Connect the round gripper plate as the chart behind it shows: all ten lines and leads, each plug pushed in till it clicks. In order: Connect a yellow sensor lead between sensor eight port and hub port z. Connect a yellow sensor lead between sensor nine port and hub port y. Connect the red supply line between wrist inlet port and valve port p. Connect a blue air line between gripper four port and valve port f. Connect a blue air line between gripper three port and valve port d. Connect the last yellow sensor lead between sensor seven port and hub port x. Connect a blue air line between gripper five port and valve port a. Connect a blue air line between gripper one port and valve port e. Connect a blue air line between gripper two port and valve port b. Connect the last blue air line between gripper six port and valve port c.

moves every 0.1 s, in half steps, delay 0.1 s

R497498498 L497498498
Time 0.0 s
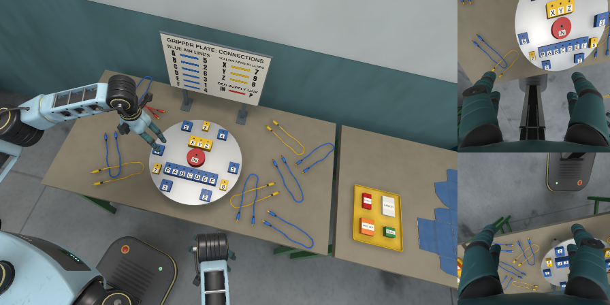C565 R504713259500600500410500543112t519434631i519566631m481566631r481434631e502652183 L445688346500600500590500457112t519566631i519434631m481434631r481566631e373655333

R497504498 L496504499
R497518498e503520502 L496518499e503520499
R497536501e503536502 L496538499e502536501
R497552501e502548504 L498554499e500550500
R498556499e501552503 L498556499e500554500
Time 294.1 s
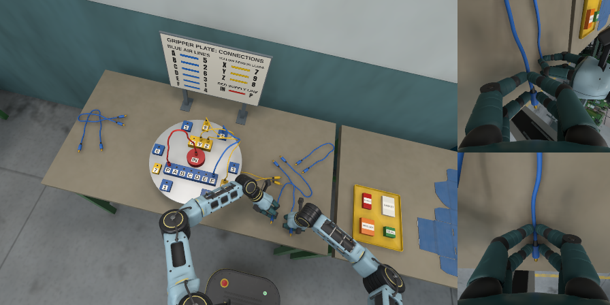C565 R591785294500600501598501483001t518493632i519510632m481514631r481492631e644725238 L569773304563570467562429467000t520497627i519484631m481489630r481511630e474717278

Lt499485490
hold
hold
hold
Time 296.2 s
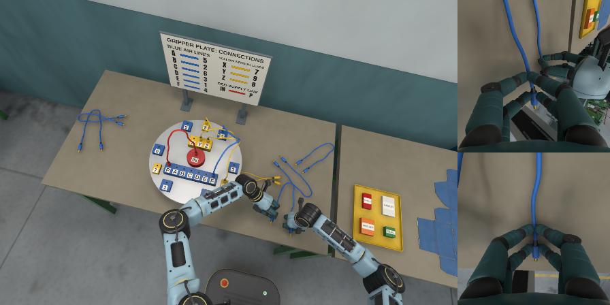C565 R591785294500600501598501483001t518493632i519510632m481514631r481492631e644725238 L569773304563570467562429467000t520497627i519486630m481489630r481511630e474717278

hold
R504504498 L500490500t498486491e497486505
R504494498 L496474502502500501500e491482506
R504480498 L489448505505500503500e481472506
R502466497 L481422506508500506500e471460507
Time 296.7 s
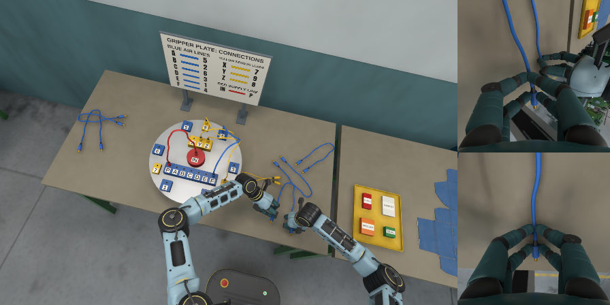C565 R591784294500600500598500482001t518493632i519510632m481514631r481492631e644725238 L568767305562572468563430466000t519496627i519487630m481489630r481511630e472714279

R499458497 L469394510513498506500e461444507
R499456497 L459372513517498507500
R504450501503498499500 L454360517519500508500
R508452503503496499500 L460380516516500508500
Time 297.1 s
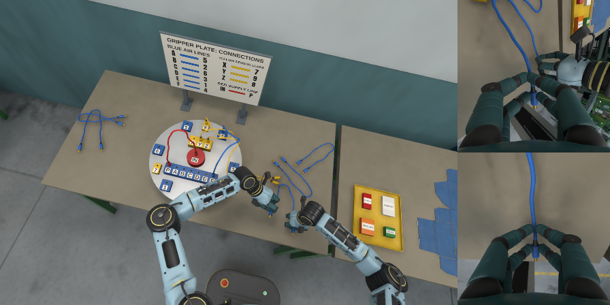C565 R591777294500600501598500483001t518493632i519510632m481514631r481492631e645723239 L562749307560577476566436461000t519496627i519487630m481489630r481511630e464703280

R506468502 L476426510510500507500
hold
hold
Lt500490494i500523487m500527485r500474486
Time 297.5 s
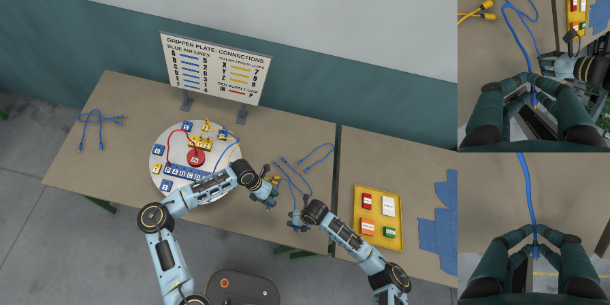C565 R592773294500600502599500484001t518493632i519510632m481514631r481492631e646721239 L559740309557579480568440458000t519496627i519487630m481489630r481511630e462699280

Lt500495498i500516492m500514494r500487495
Lm500501501r500499501
hold
Lm500502500
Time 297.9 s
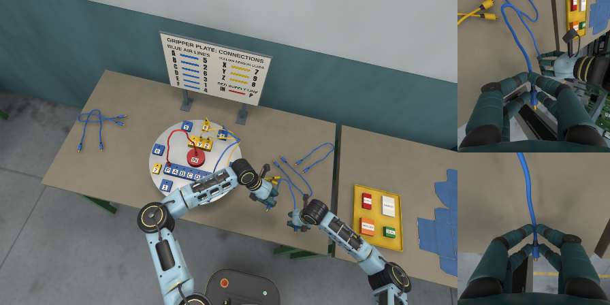C565 R592773294500600502599500484001t518493632i519510632m481514631r481492631e646721239 L559739309557579479568440458000t519497628i519487630m481490631r481510630e462699280

hold
hold
hold
hold
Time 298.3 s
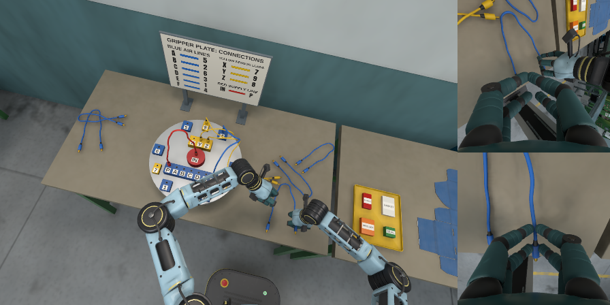C565 R592773294500600502599500484001t518493632i519510632m481514631r481492631e646721239 L559740309558579479568440458000t519497628i519487630m481490631r481510631e462699280

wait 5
L502500497
hold
hold
hold
Lm500510495r500490495
Lm500512494r500488494
Lr500489494
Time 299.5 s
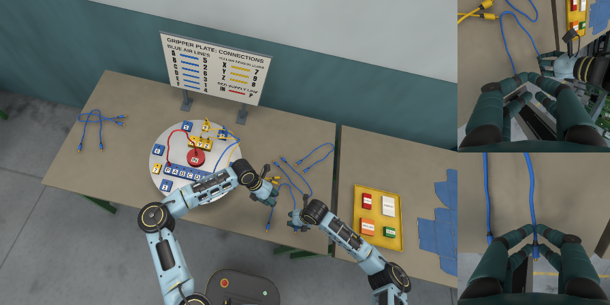C565 R592773294500600502599500484001t518493632i519510632m481514631r481492631e646721239 L559740309558579479568440458000t519497628i519487630m481493629r481507629e462699280

Lm500510494r500490494
hold
hold
Lm500510494r500490494
Lr500489494
hold
Lm500511494
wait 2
R501498498502500501500 L488516489509500508500t499520503i500494501m500486503r500514503
R501498498501500506500 L479538478519500518500i500493501m500485503r500515503
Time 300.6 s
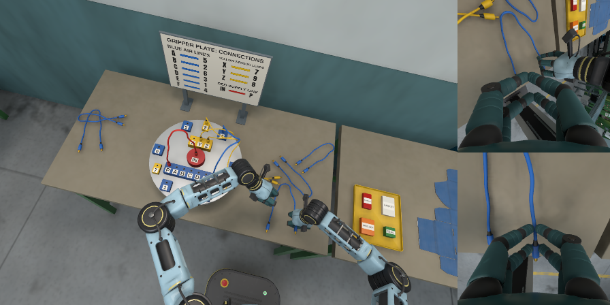C565 R592773294500600502599500484001t518493632i519510632m481514631r481492631e646721239 L559740309557580480569441457000t519499628i519487630m481494628r481507628e462699280

R502498497503500517500 L473562465530500535500m500486503
R505500496506502531500 L479576457533496547500t500511501
R508502496510502550500 L506574456526488554500m500497501r500503501
R511504495512502564500 L534566458518480556500t500503500
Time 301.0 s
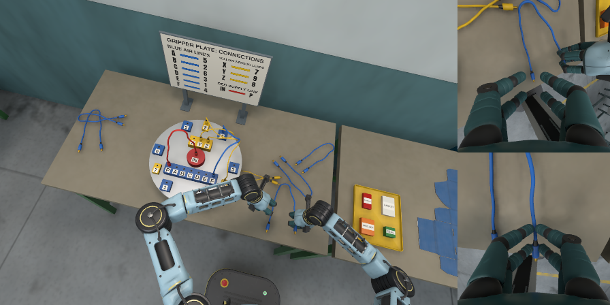C565 R592773294484599505597517484001t518493632i519510632m481514631r481492631e651723233 L555753303535593496581467451023t518519631i519480631m481480631r481520631e463698281

R513504495514504575500 L557560466507472553500i500500501
R515504496516504576500 L564562473500468550500t500499500i500501500r500499500
R513502499515504563500 L552570480497472539500
R508502498511504544500t500525484 L536574483496480527500e593524505
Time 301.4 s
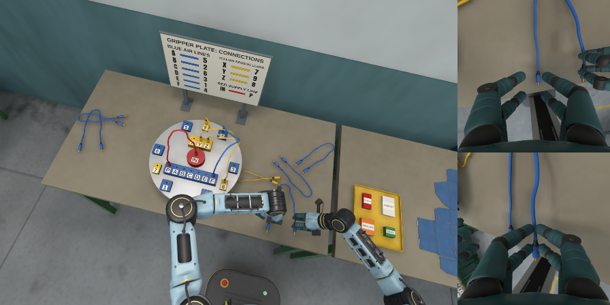C565 R593773294445582513581557486001t518493632i519510631m481515631r481492631e658726219 L564765298506600501594495466023t518520631i519480631m481480631r481520631e485701287

R503500499508504524500 L517562490498488513500
R498500499502502511500 L506544495
L499524497
hold
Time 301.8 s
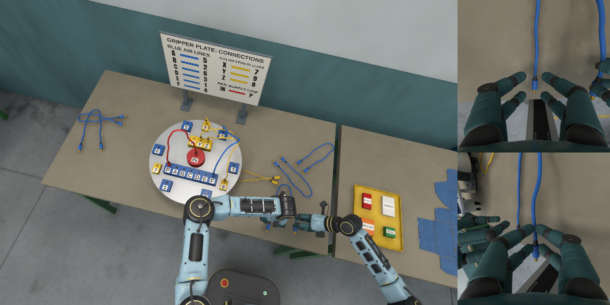C565 R593773294436575516574566486000t518493632i519510631m481515631r481492631e659727215 L566774297500600500596501471022t518519631i519481631m481480631r481520631e492704287

hold
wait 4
R497498498
hold
hold
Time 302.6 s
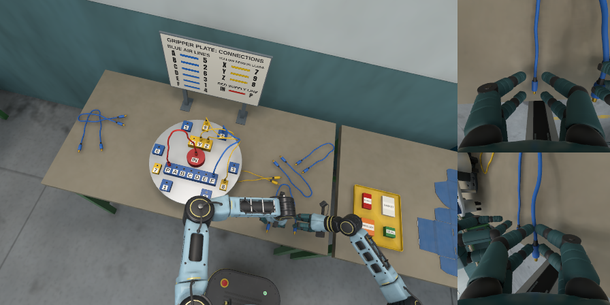C565 R593773294436575516574566486000t518493632i519510631m481515631r481492631e659727215 L566774297500600500596500471022t518519631i519481631m481480631r481520631e492704286

hold
L498518499500502500500
L499536497500504500500
L499552494
L499554497500504500500
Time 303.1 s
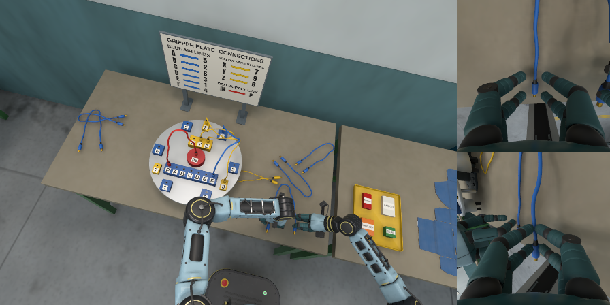C565 R593773294436575516574566486000t518493632i519510631m481515631r481492631e659727215 L566780297500600500595501469022t518519631i519481631m481480631r481520631e493707286

L499548497
L499536497
L497520498501500498500
Lm500501500
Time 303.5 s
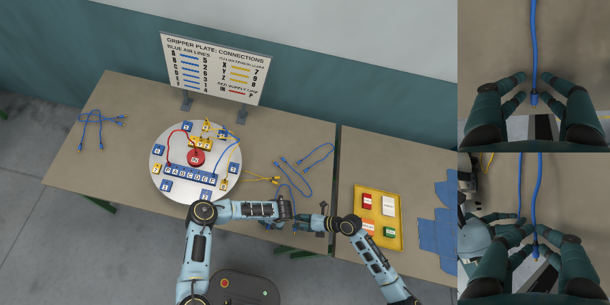C565 R593773294436575516574566486000t518493632i519510631m481515631r481492631e659727215 L567785296500600500595500468022t518519631i519481631m481480631r481519631e494709285

Lt500501500r500501500
L497512498i500499500
hold
Lt500496501i500504501m500504501r500496501
hold
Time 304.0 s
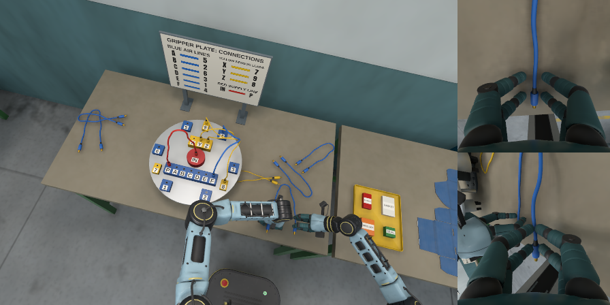C565 R593773294436575516574566486000t518493632i519510631m481515631r481492631e659727215 L567785296500600500595500468020t518519631i519482631m481480631r481519631e494710285

Lm500504500
Lt500494500i500505500m500506500r500495500
Lt500494500i500506500r500494500
Lt500494500m500505500
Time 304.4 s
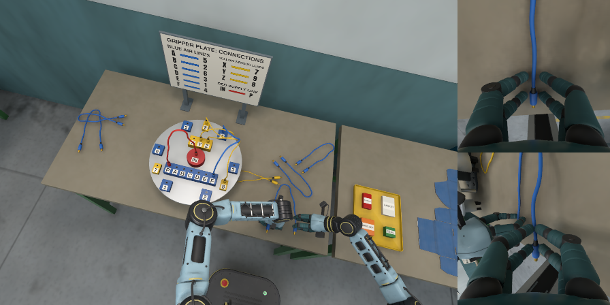C565 R593773294436575516574566486000t518493632i519510631m481515631r481492631e659727215 L567785296500600500595500468012t518514631i519486631m481484631r481515631e494710285

Lt500494500i500506500m500505500r500494500
Lt500494500i500506500m500505500r500494500
Lt500494500i500506500m500506500r500499500
Lt500493499i500506499m500500499
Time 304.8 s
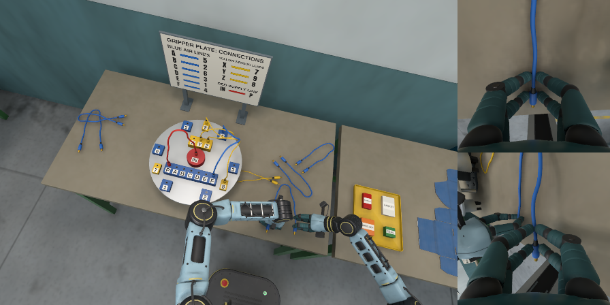C565 R593773294436575516574566486000t518493632i519510631m481515631r481492631e659727215 L567785296500600500595500468004t518509632i519490632m481486632r481513632e494710285

Lt500492499i500507499m500500499
R497500501 Lt500493497i500509496m500509497r500491497
Lt500485492i500522489m500522491r500478490
Lt500477486i500533479m500533482r500468481
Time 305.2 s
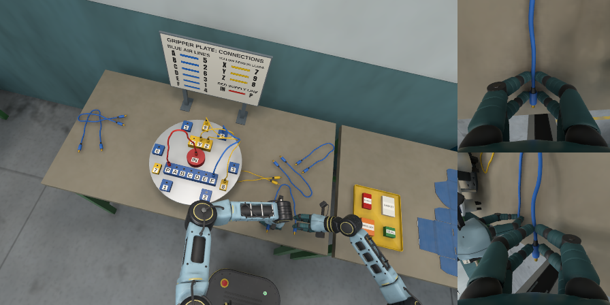C565 R593773294436575516574566486000t518493632i519510631m481515631r481492631e659727215 L567785296501600501595500468002t518509632i519490632m481487631r481512632e494710285

Lt500475484i500536475m500535478r500465477
Lt500475485i500535476
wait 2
R500488500 L493504500
R503474502501498498500 L493492500
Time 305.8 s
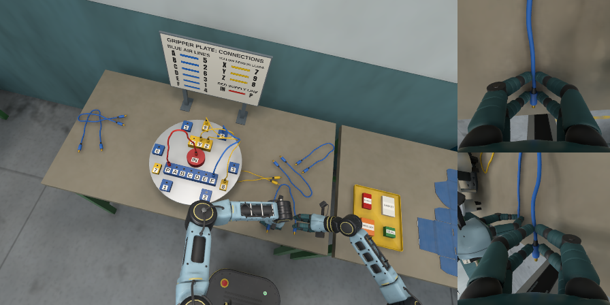C565 R593773294436575516574566486000t518493632i519510631m481515631r481492631e659727215 L567785296501600500595499468001t519509631i519491631m481489631r481512631e494710285

R508446506503498495500 L494478501e498484506
R516420508504496491500 L496464499
R525390512506494487500 L498458496
R532370517507494486500e519448532 L497456498
